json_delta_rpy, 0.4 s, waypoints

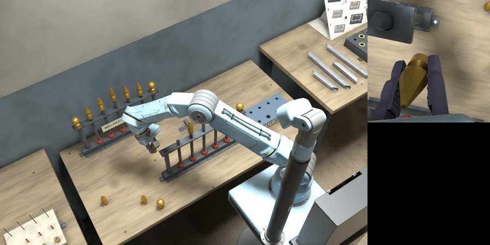R 508 385 207, -32 -13 -94, -39 92 0, 26. Base. Camera -380 672 1562, 55 -28 -79, -52 -85 -6

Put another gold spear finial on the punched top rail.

{"arm": {"position": {"x": -10.3, "y": -68.6, "z": 63.1}, "rotation": {"roll": -0.2, "pitch": 0.1, "yaw": 0.9}, "grip": 0.00}, "base": {"forward": 0.0, "left": -0.1, "turn_left": 0.0}}
